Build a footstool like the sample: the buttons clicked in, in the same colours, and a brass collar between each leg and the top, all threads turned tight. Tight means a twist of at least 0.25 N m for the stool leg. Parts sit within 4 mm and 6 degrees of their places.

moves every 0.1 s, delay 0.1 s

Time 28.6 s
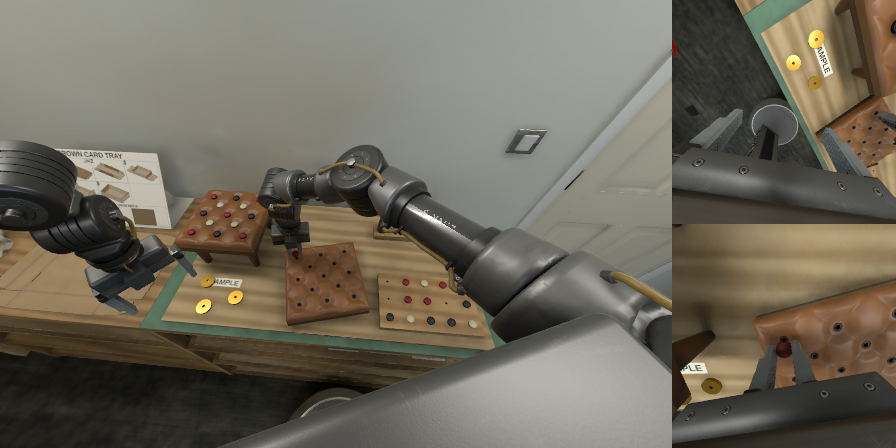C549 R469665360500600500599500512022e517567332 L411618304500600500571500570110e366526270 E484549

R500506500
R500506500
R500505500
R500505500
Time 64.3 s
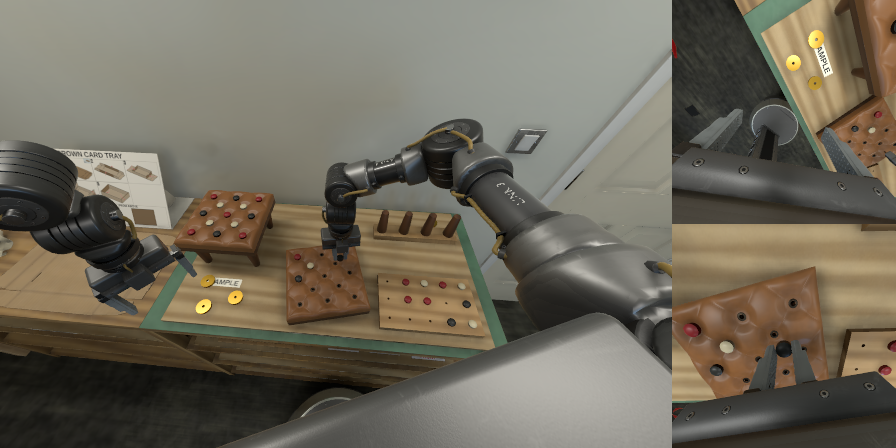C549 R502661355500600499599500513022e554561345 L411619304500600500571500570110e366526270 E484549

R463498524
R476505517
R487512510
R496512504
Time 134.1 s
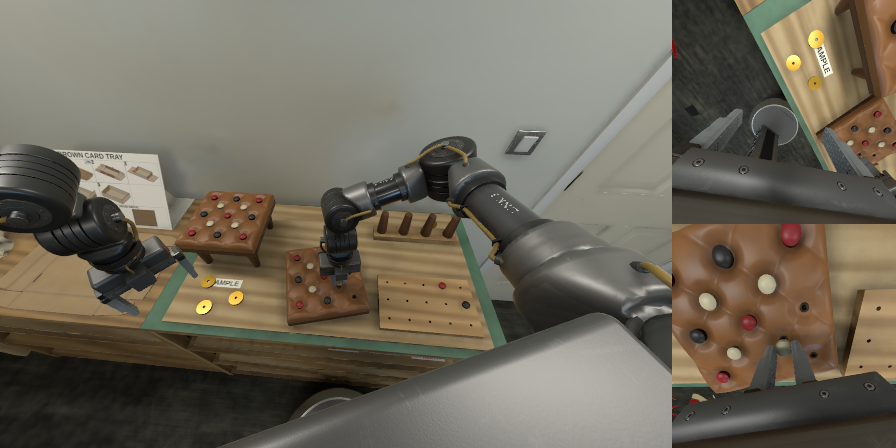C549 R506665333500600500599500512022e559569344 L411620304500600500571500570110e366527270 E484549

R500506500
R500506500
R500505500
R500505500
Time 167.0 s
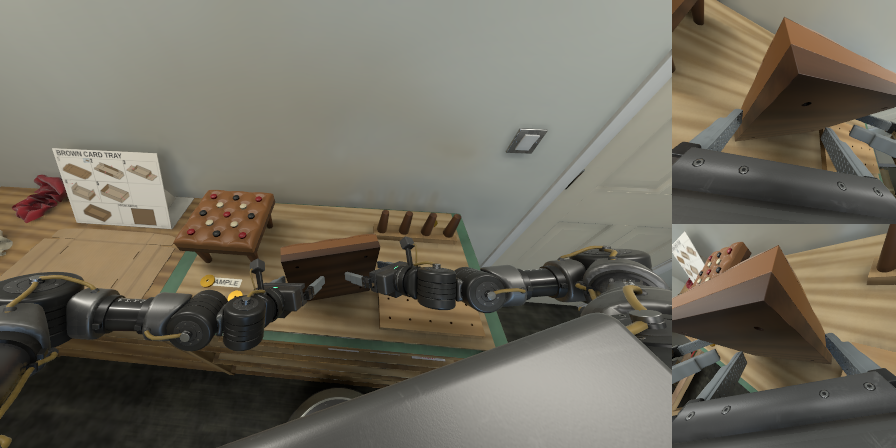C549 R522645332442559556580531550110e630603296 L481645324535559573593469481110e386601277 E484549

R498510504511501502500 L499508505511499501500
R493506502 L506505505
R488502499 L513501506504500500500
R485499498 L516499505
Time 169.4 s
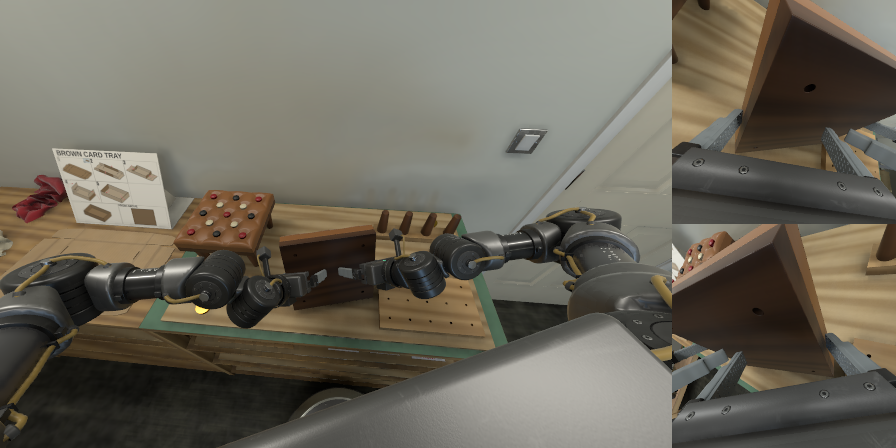C549 R518644334449573545585535540110e617581324 L481645328532574560594466493110e394584292 E484549

R483496502478496501500 L511495505481504491500
R483498501479497501500 L511498505481503491500
R484500502479497502500e486486511 L511499506481503490500
R484502503479497502500 L511501507481502490500
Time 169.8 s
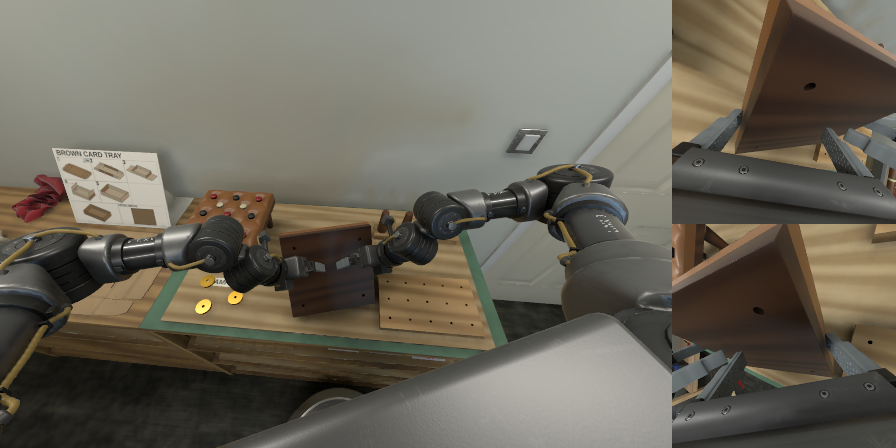C549 R517645337454586522587540529110e610571332 L480646330535586537592461503110e395577295 E484549

R483504503479497503500 L511503507482502490500
R483506503480498503500 L510505507482502490500
R483508504480499503500 L510506508482501490500
R483509504480499503500 L510508508482501490500
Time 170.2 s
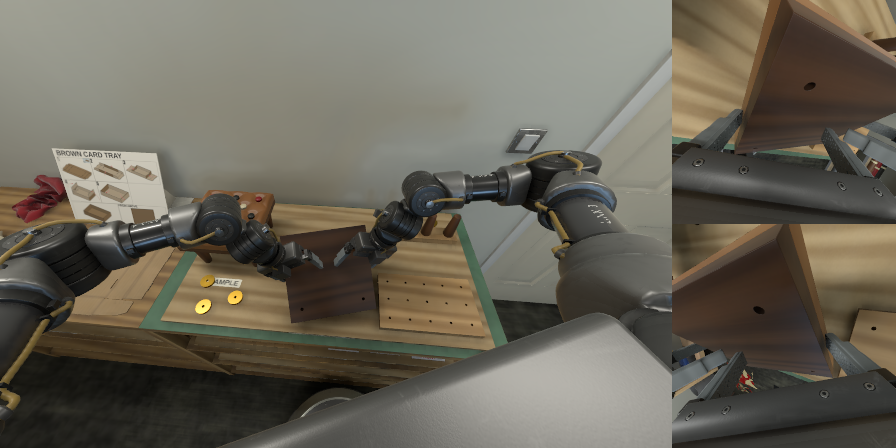C549 R516649339458590497589542517110e603569335 L479650333541591512590458515110e398576297 E484549

R483511504479499502500 L511510508481500490500
R484513504480500502500 L511513508481500490500
R484514504480501502500 L511514508481499490500
R484516504480501503500 L512516507481499490500
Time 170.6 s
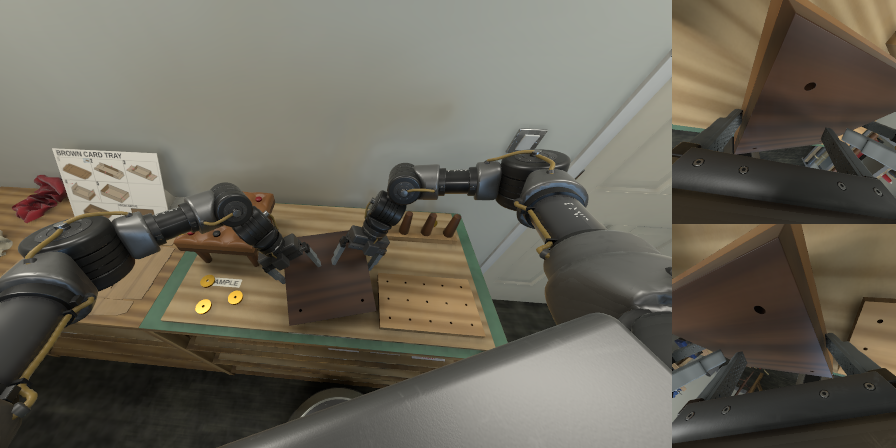C549 R515656341462588472591541505110e592572339 L478656335545588486587459526110e409578301 E484549

R485517504480501503500 L512517505481499491500
R486516502481501503500 L513516504483498491500e565504512
R486514501484501503500 L514514504486497492500e567507506
R486511500486502503500 L513511506488497493500e560515498
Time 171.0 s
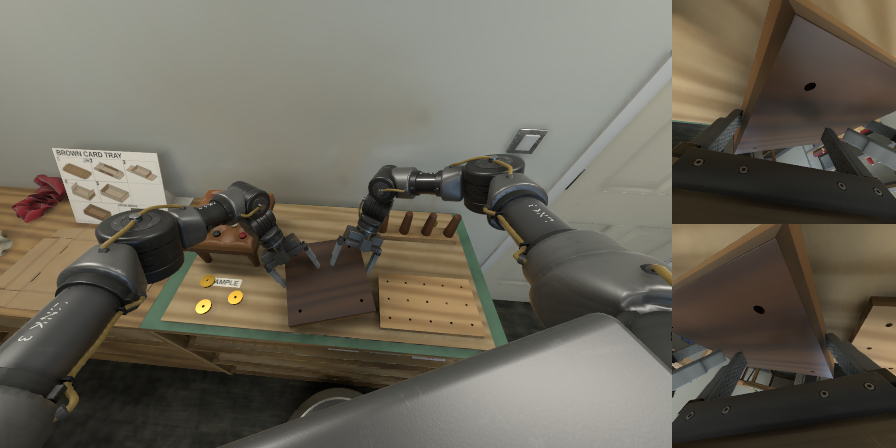C549 R514664343465579449593537495110e576577341 L477665337550579465585463537110e433579306 E484549

R486509499490502503500 L513507504492498493500e541519495
R485506498 L513504502496499494500e517514495
R485504497 L513504500e504509497
R486502497 L514503500e501506498
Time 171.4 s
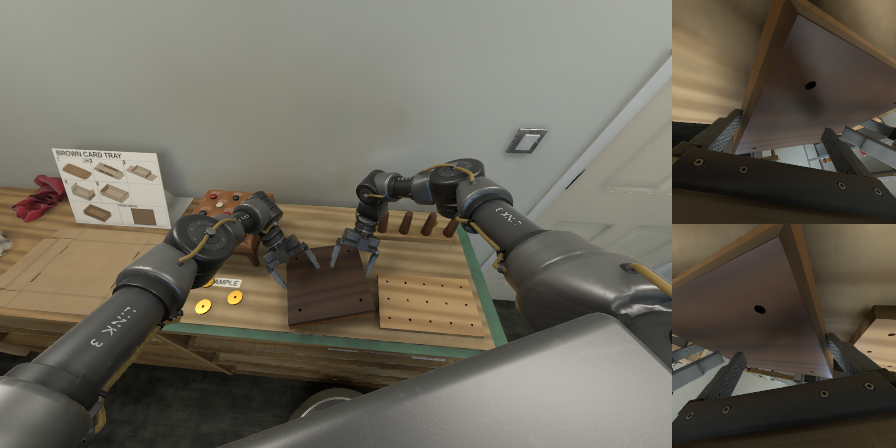C549 R514669344467574441594534492110e566580341 L476669338551574457585465540110e443584304 E484549

Le499504499
L515501501
hold
hold
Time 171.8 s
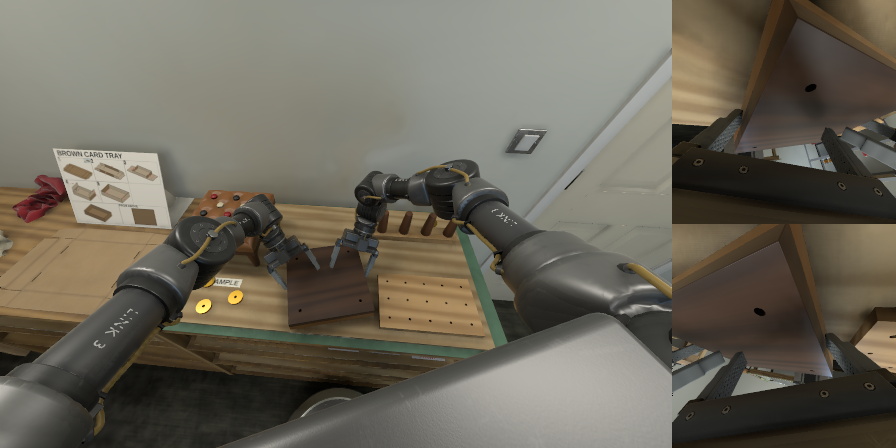C549 R514669345468575442594534492110e565580342 L476669339551575457585465540110e443584305 E484549

R493500498 L509501500
R498500499 L503501499501497495500e483498501
R503499499502503506500 L499501497504496496500
R506497499507502506500 L496498495508497497500
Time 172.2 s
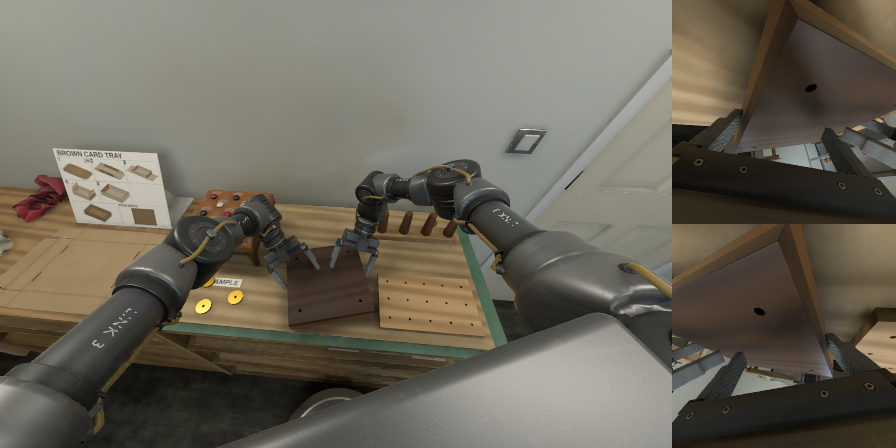C549 R514669345466574442593536491110e568580341 L476669338552574458584464540110e438582305 E484549

R509489499512502505500 L493489495512498499500e439489498
R509480499515502504500 L491477496514499501500e431488493
R506475499510501502500 L493466499511499502500
R503474499504500501500 L495460500
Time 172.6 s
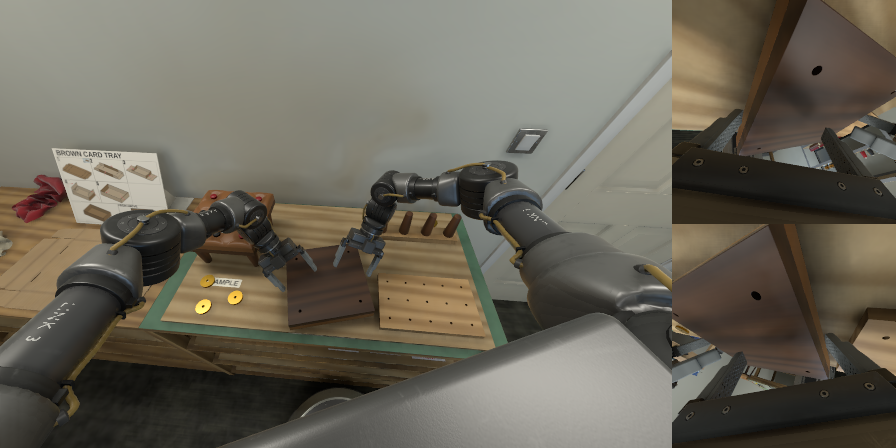C549 R517663344461581456591542497110e587577340 L473663336552581472584458535110e415577304 E484549

R502474500501501500500 L490460499501498502500
R505474500501502498500 L480466496499497505460
R509474499503503494500 L467478493499493509460
R512475497505503492500 L457491490499490512460
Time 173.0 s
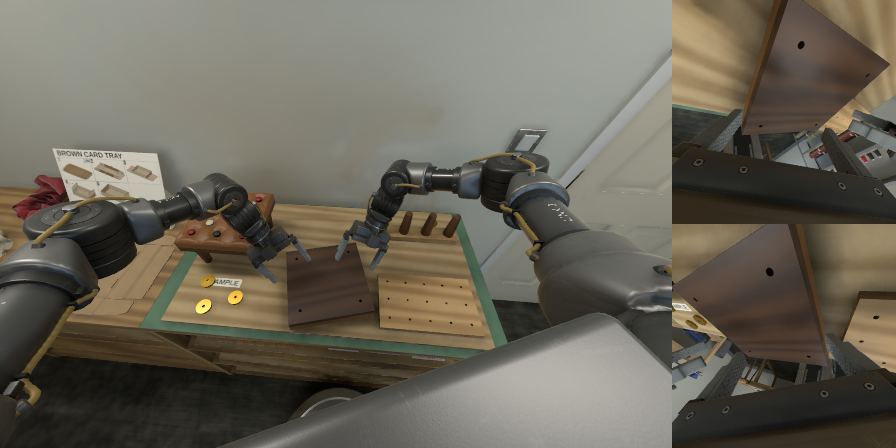C549 R518654344461582458591541496110e592571339 L468650335549583475584461537110e403568301 E484549

R514477496506504491500 L449502488499488514460
R514477497507504490500 L446506488500488514467
R515478497507504490500 L446508489501487514500
R516478498507505491500e509477500 L445508489501487514500
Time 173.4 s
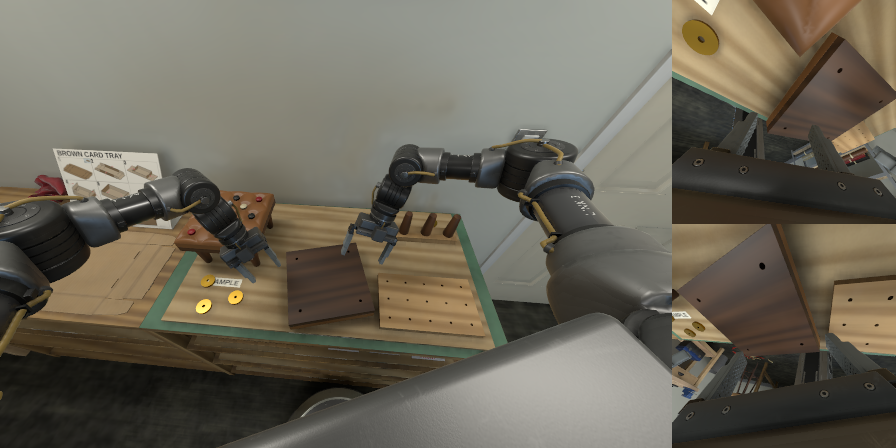C549 R524645343470590468595529494110e598563339 L448650331536591482583477551060e389566295 E484549

R516477498506505491500 L445507488501487515500
R515477497507505491500e505474500 L445506488502487514500
R515477497507505491500e503469500 L445506488503487514500
R515477497507505491500e500467499 L444507488504486513500
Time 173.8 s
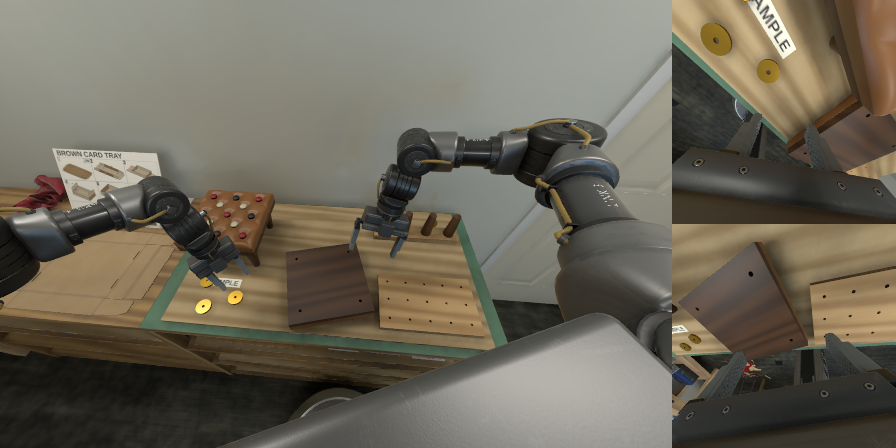C549 R530635342480596479598518489110e600552339 L426653327521597490575491566060e377564286 E484549

R515476498507505491500e500464499 L445506489504486513500
R515478497507505491500e498465498 L447508489504487512500
R514478498507504492500e497464497 L457512492504489510500
R513480498506504493500e496467496 L470519493503492507500
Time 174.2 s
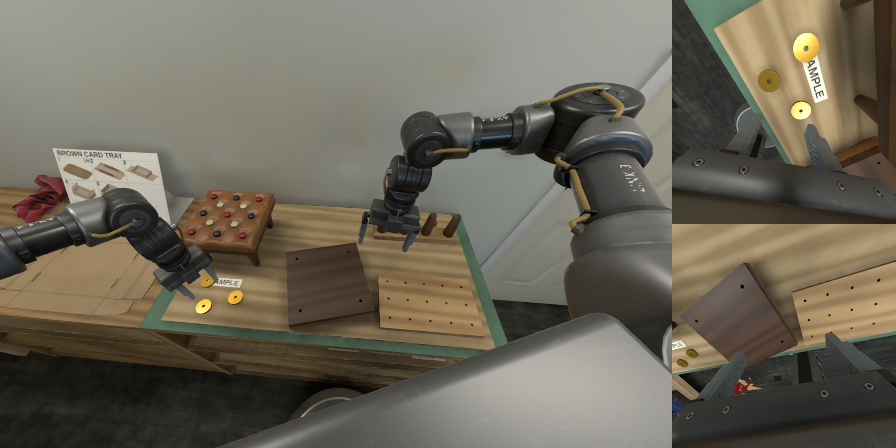C549 R537625341491599491598507483110e600538338 L403657322504600498561499579060e369564278 E484549

R512482499506504494500e496471496 L485523496502496504500
R510486499505503495500e496479497 L494521499
R508489499504502496500e496482497 L500515501
R506492499502502497500e496485497 L501507501
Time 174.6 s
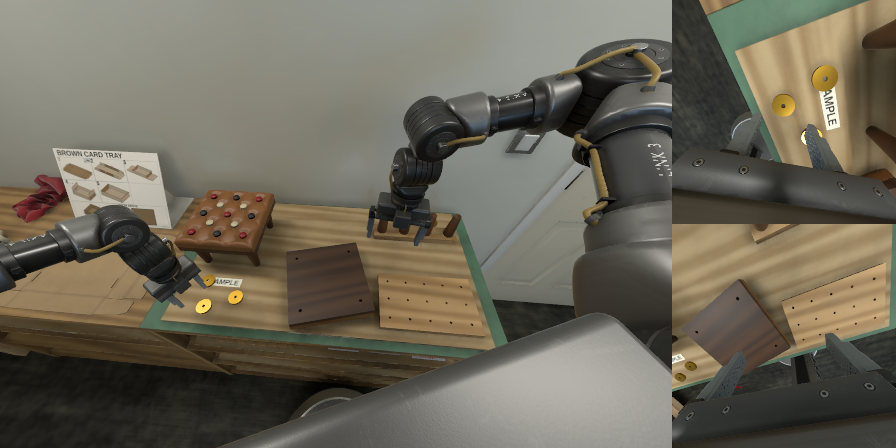C549 R541620341498600498598502479110e599529336 L399664321500600500558500581060e368568276 E484549

R503495499 L501502500
hold
hold
L500500500
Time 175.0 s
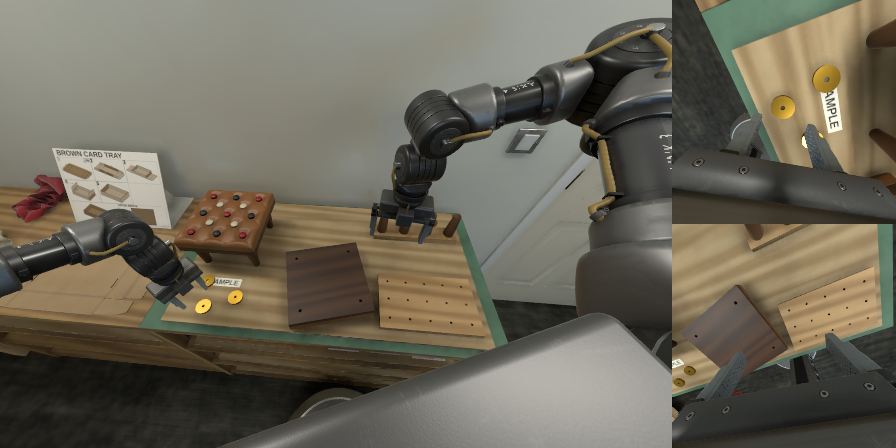C549 R542618340500600500597500478110e598526336 L399665321500600500558500581060e368569276 E484549

hold
L500507500
L499520499
L498530498
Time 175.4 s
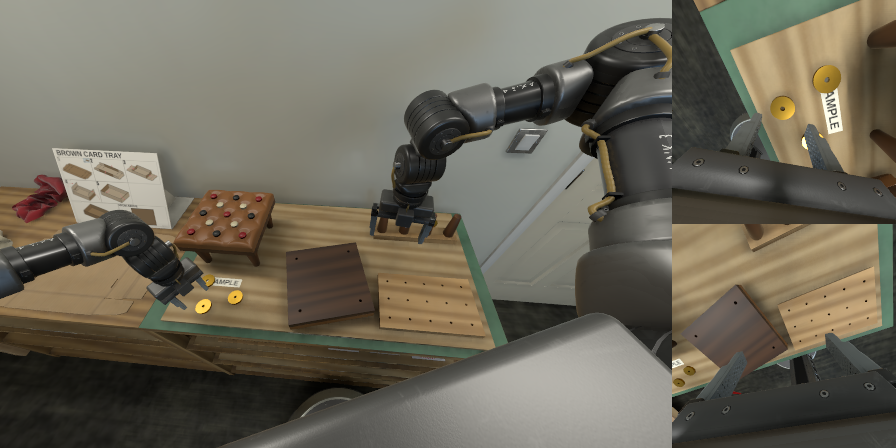C549 R542618340500600499597500478110e598526336 L399668321500600500558500581060e369571277 E484549

L498534498
L499531499
L501526499
L501516500
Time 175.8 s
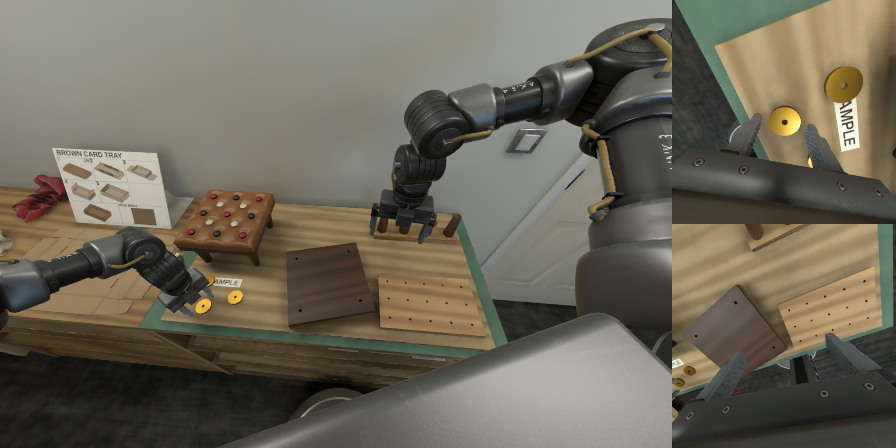C549 R542618340500600499597500478110e598526336 L398681320500600500558500581060e372578277 E484549

hold
hold
hold
L499500500500500500475
hold
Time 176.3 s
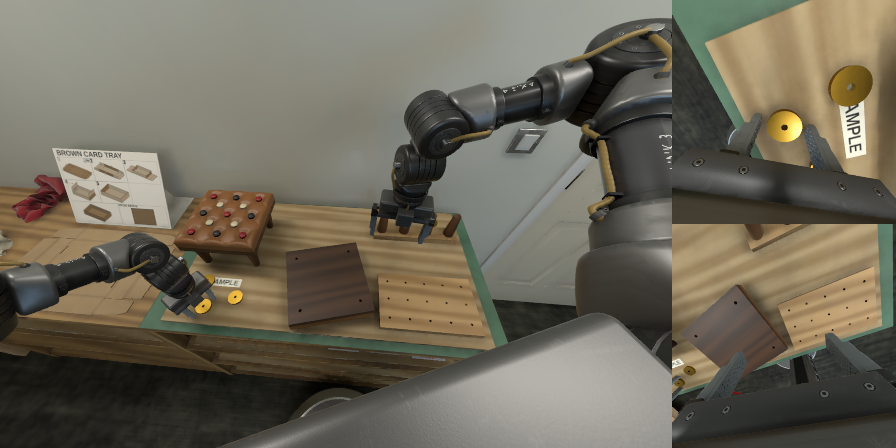C549 R542618340500600499597500478110e598526336 L398683321500600500558500581060e372579277 E484549

L500500500
hold
hold
hold
hold
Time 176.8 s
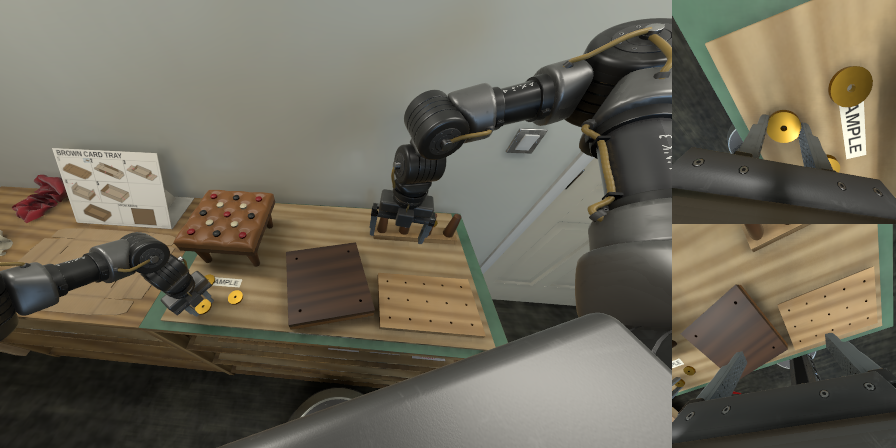C549 R542618340500600499597500478110e598526336 L398683321500600500558500581042e372579277 E484549

L500500500500500500490
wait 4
L506487498500502500500e498489502
L514475497500505500500
L531474494500511500500
L545483490500517500500
R501499500501500500500 L554488489500520500500
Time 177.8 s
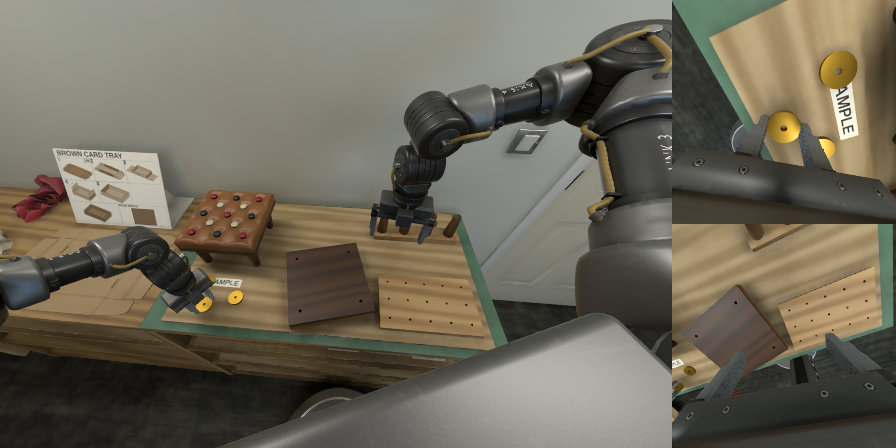C549 R542618340500600499597500478110e598527336 L406676319500600500566500575042e373575280 E484549

L555488489500521500500
L555489488499521500500
L555489488499521500500
L555489488500521500500e533497526
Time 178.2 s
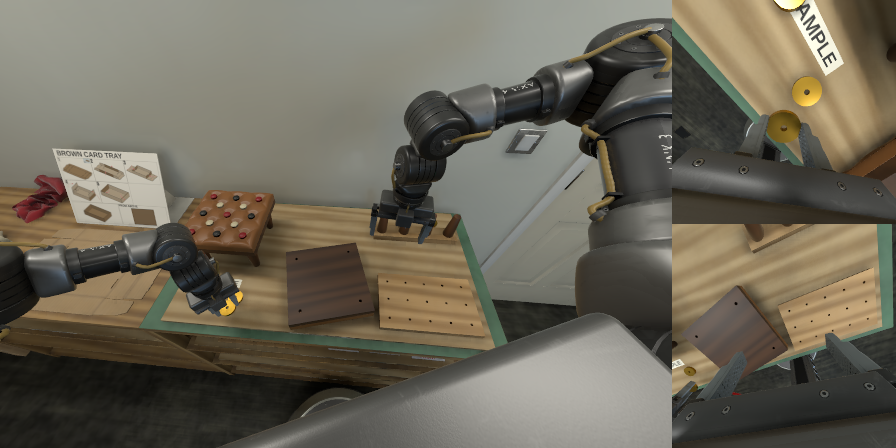C549 R542618340500600500597500478110e598526336 L428671314500600500585500553042e383575288 E484549

L555489489500521500500e536496526
L554489489500520500500e542490528
L554489489500520500500e546485528
L554489488500521500500e548488525
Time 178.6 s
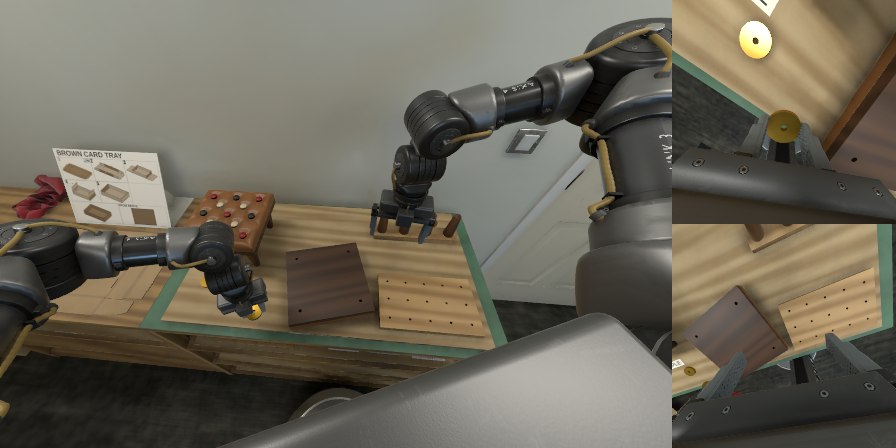C549 R542618340500600500597500478110e598526336 L450667310500600500596500526042e399571299 E484549

L554489488499521500500e549492521
L551490489499519499500e549486519
L544492491500517499500e546485515
L530501493500511500500e531496508
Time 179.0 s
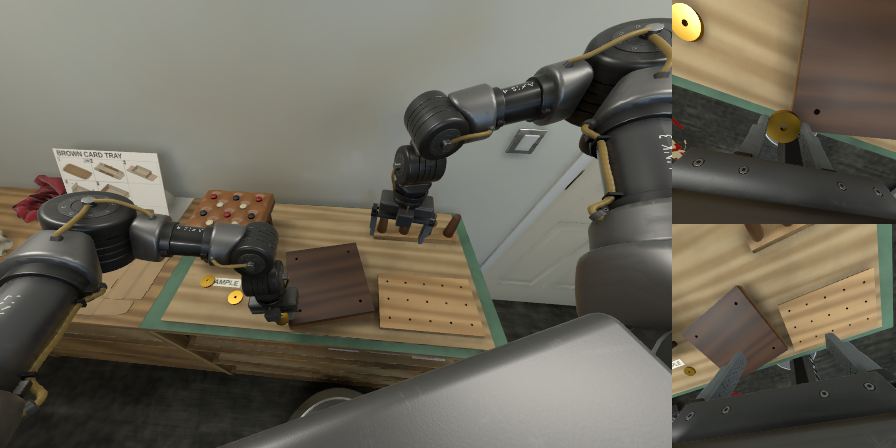C549 R542618340500600500597500478110e598526336 L472662305500600500600500496042e418566307 E484549

L517509496500506500500e520506503
L506510498
L500506500
hold
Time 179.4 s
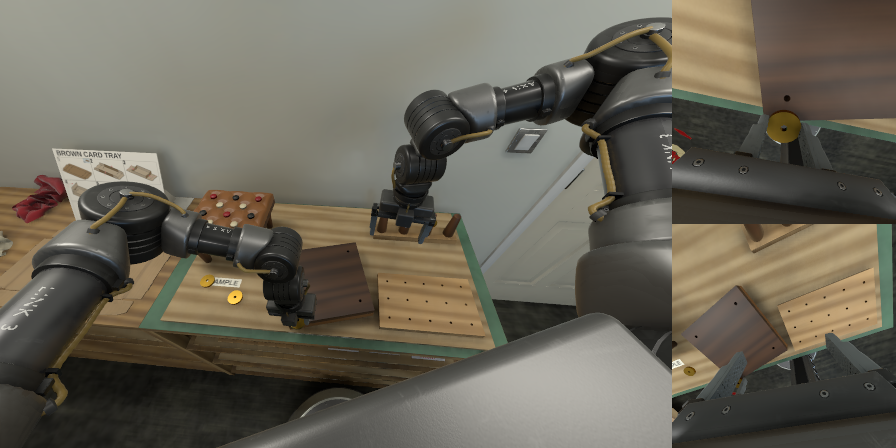C549 R542618340500600500597500478110e598526336 L477665304500600500600500491042e424568308 E484549

L499501500
hold
hold
hold
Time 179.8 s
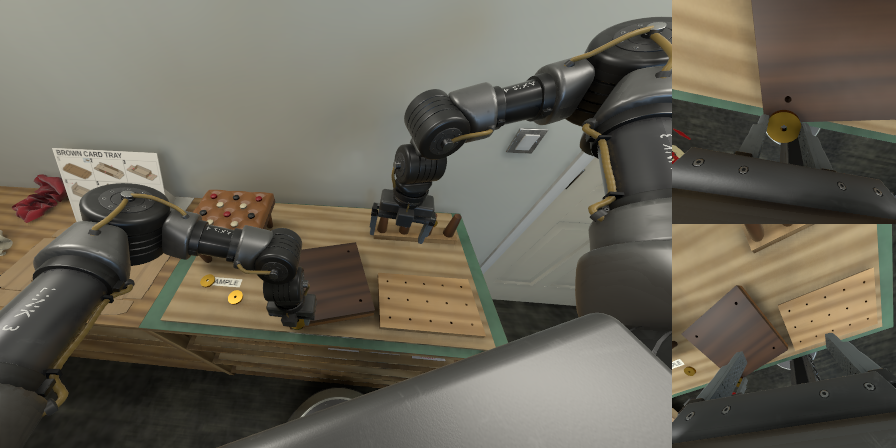C549 R542617340500600500597500478110e598526336 L477666304500600500600500491042e423568308 E484549

hold
L500500508
L501501516
L501502520
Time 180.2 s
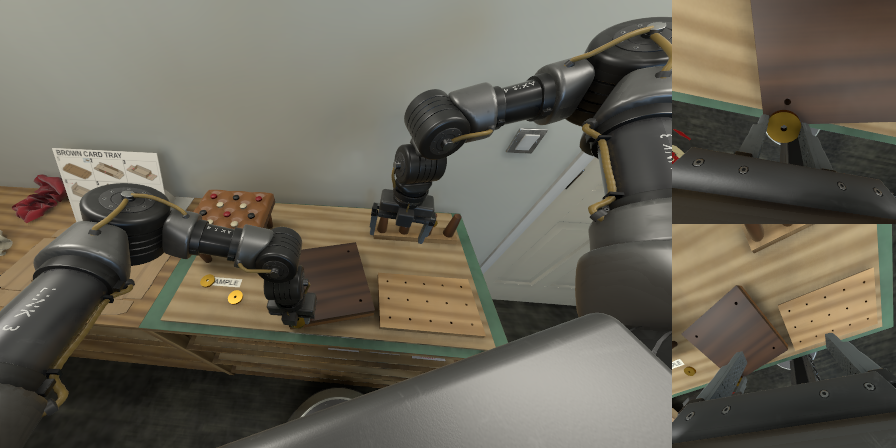C549 R542617340500600500597500478110e598526336 L477666307500600500600500491042e424568308 E484549

L501502518
L500504513
L500505507501500500516
L500505501
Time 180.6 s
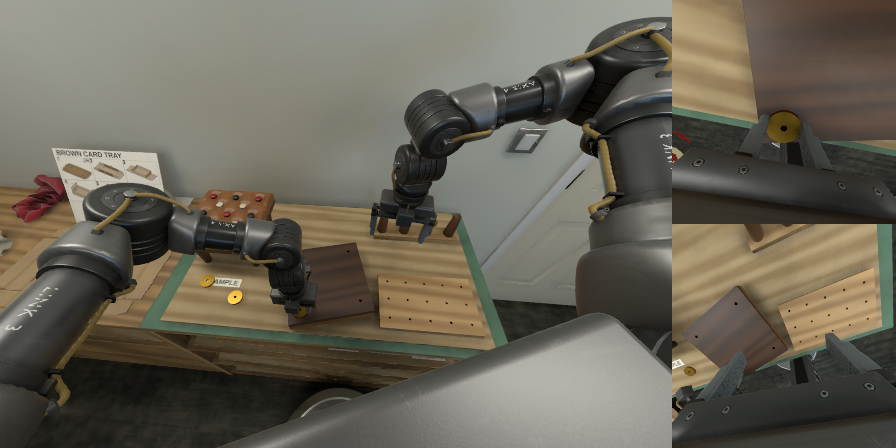C549 R542618340500600500597500478110e598526336 L477668312500600500600500491042e425569308 E484549

hold
hold
hold
hold
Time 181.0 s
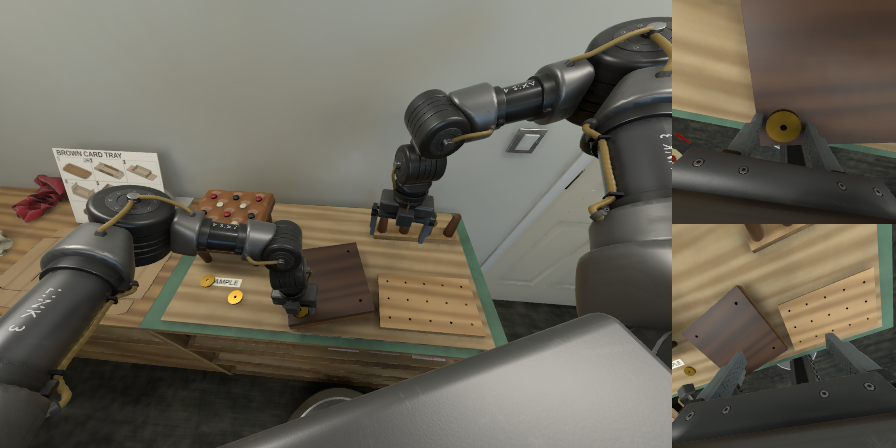C549 R542618340500600500597500478110e598526336 L477668312500600500600500491058e425569308 E484549

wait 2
L497484501
L493471502500498500500
L478472507500492500500
L463486509499485500503
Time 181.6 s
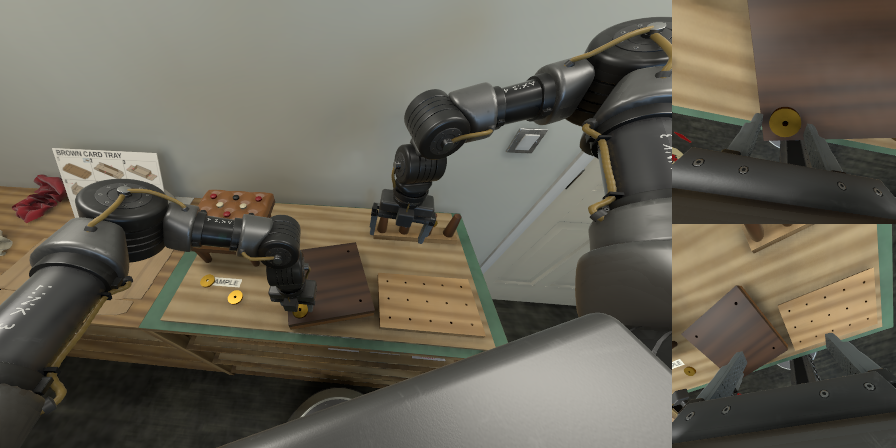C549 R542618340500600500597500478110e598526336 L476661313500600501600500493058e420563308 E484549

L452494513499481500500
L450497514500480500500
R499500500 L449497515500479500500
L450497514500479500500
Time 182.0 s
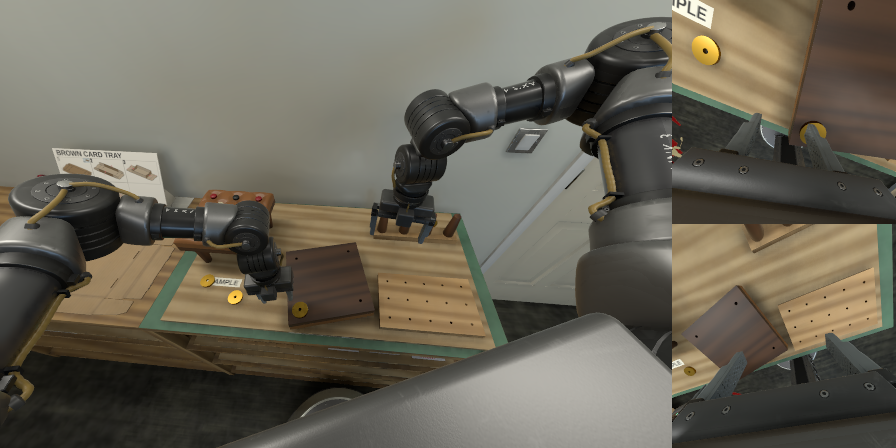C549 R542617340500600500597500478110e598526336 L457658318500600500598500518061e404561303 E484549

L451496514500480500500e463492483
L451496514500480500500
L450496514500480500500
L452498514500480500500
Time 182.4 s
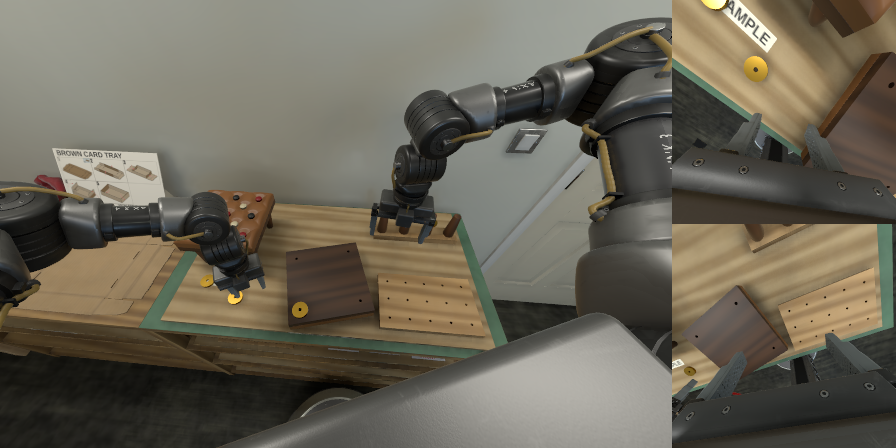C549 R541618340500600500597500478110e598526336 L437657324500600500589500545061e389559296 E484549

L459505512500484500500
L470513509500488500500
L484519504500494501500
L495521501
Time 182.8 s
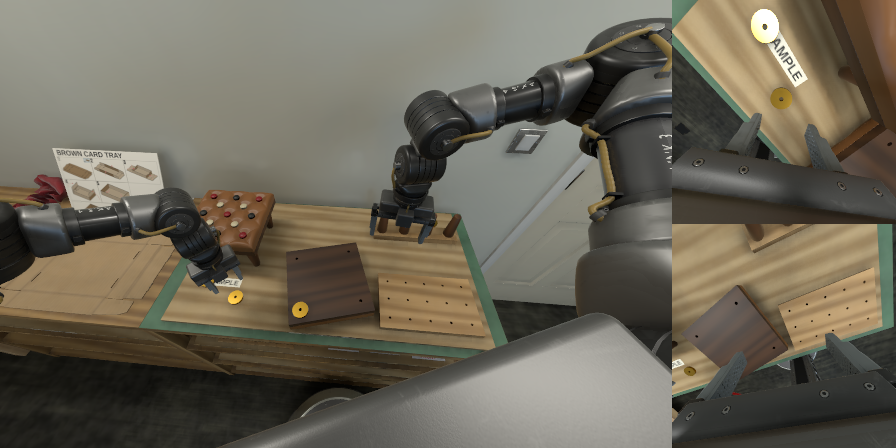C549 R542618340500600500597500478110e598526336 L422660328501600500578500563061e384562292 E484549

L500515500
L501508500
L500502500501500500500
hold
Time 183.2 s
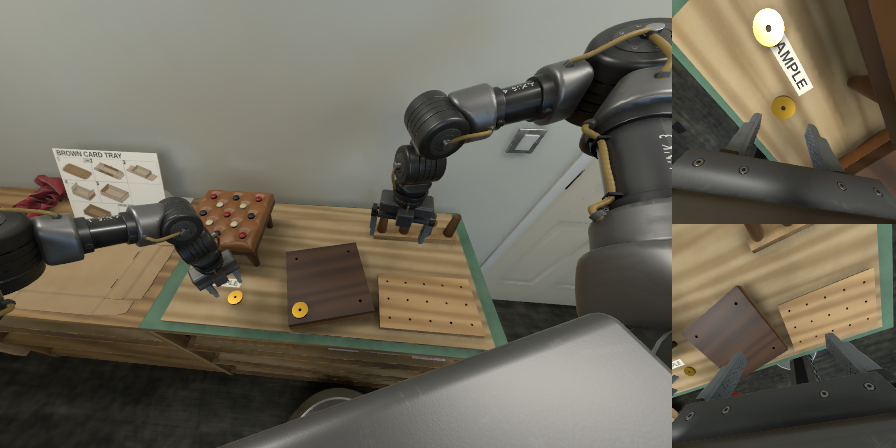C549 R542618340500600500597500478110e598526336 L422665328500600500577500563061e385565292 E484549

L500500499
hold
hold
L499513500
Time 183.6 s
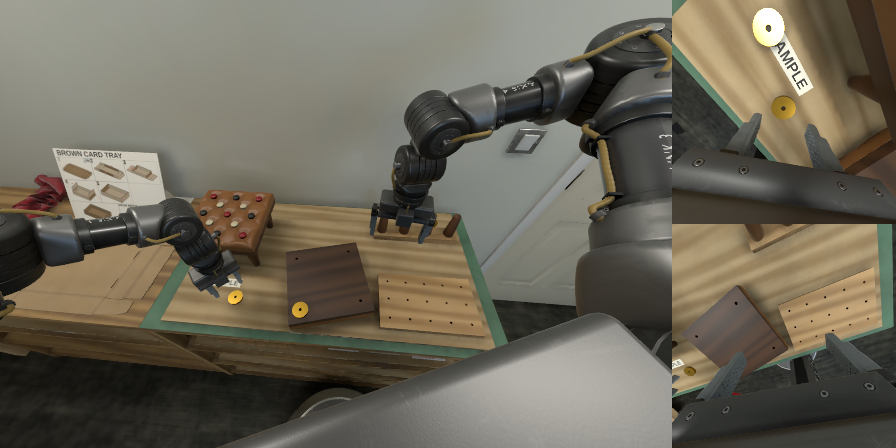C549 R542618340500600500597500478110e598526336 L422665328500600500577500563061e384565292 E484549

L498526499
L498535498
L499533499
L500529499e508517501
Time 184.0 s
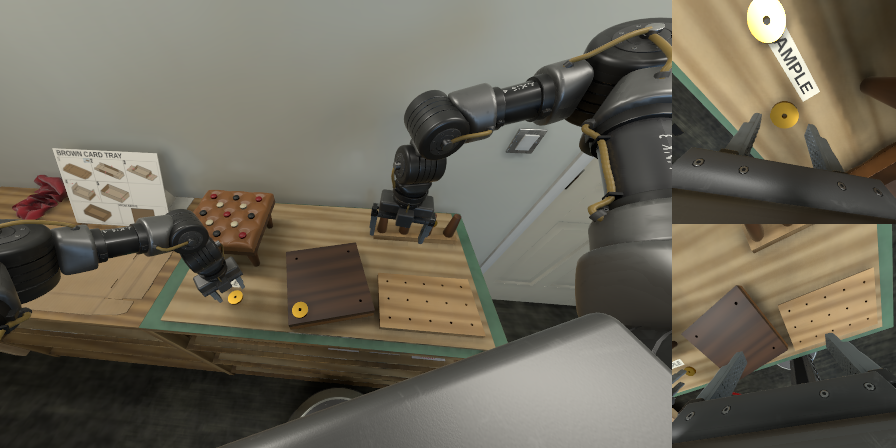C549 R542618340500600500597500478110e598526336 L421677328500600500577500563061e387573292 E484549

L500521499
L501511500
hold
hold
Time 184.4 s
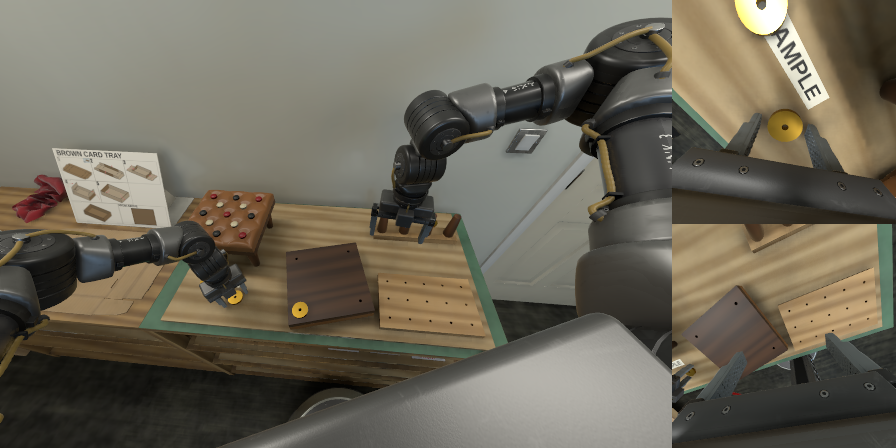C549 R542618340500600500597500478110e598526336 L421683328500600500577500563061e389576292 E484549

L499500500500500500474
hold
hold
hold
hold
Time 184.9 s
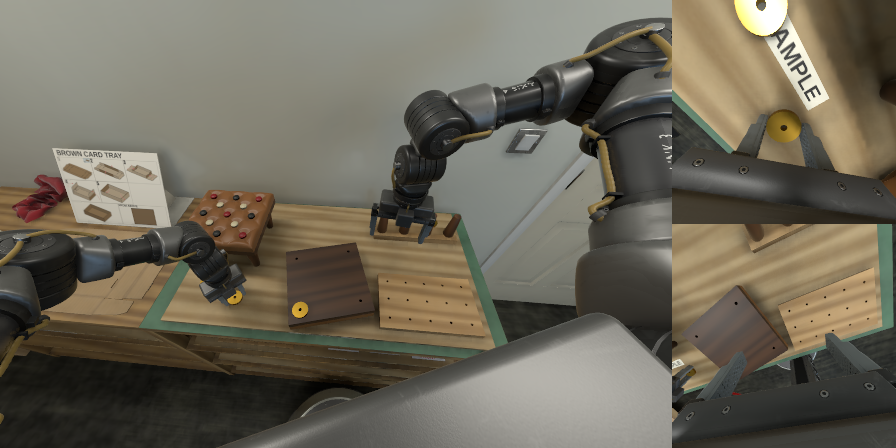C549 R542618340500600500597500478110e598526336 L421683328500600500577500563045e389576292 E484549

hold
L503483501
L509469504500499500500
L525466512500496500500
L542475518500494500500
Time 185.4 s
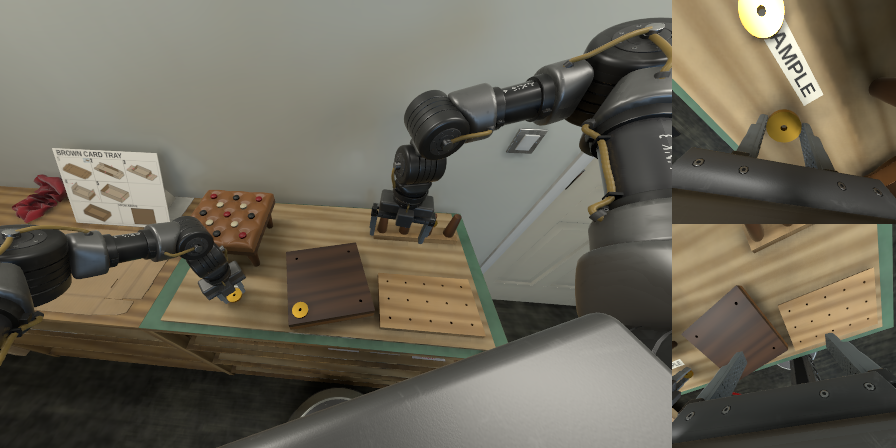C549 R542618340500600500597500478110e598526336 L424675329500600500577500564045e390571294 E484549

L552483522500493500500
L554486524500493500500
L554487524500492500500
L554487524500492500500e554495520
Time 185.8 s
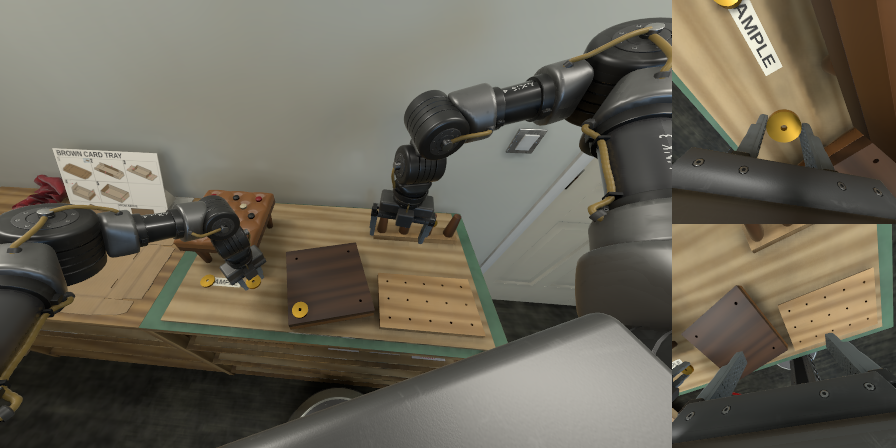C549 R541618340500600500597500478110e598526336 L443669337500600500570500571045e406570302 E484549

L554487524500493500500
L553487523500493500500
L550489521500493500500
L544491519501494500500
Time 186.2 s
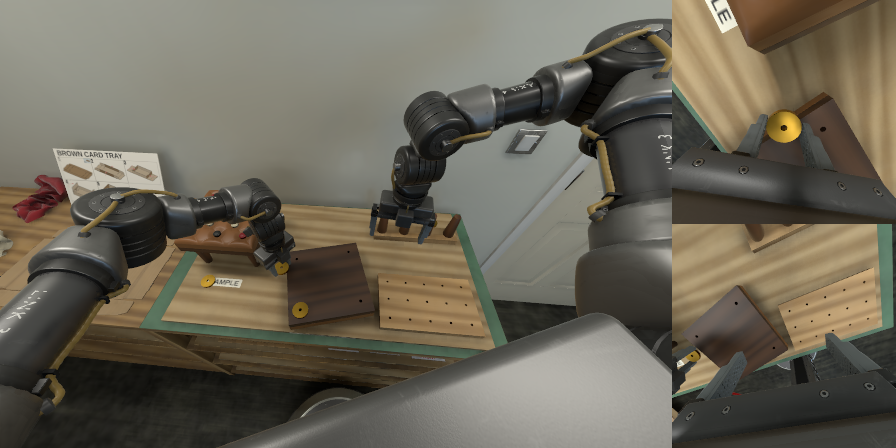C549 R542618340500600500597500478110e598526336 L465664347500600499562500578045e429569308 E484549

L531500514501496500500
L517509508
L506511503500499500500
hold
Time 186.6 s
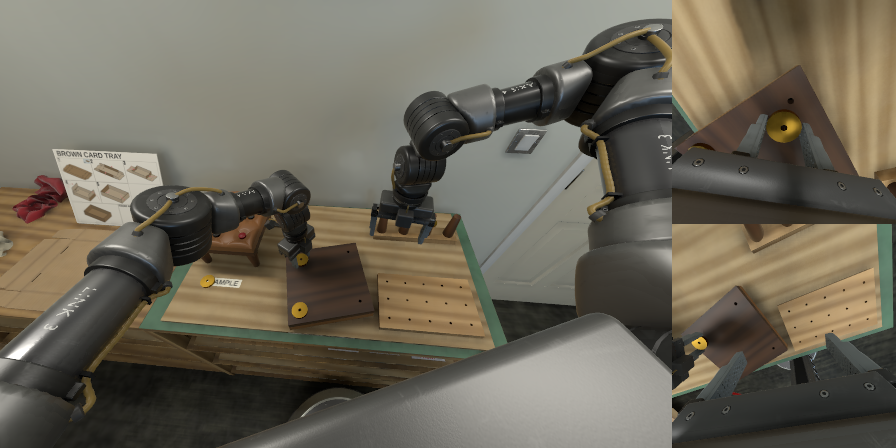C549 R541618340500600500597500478110e598526336 L476665352500600500558500581045e442571308 E484549

L499502500
hold
L500500499
hold
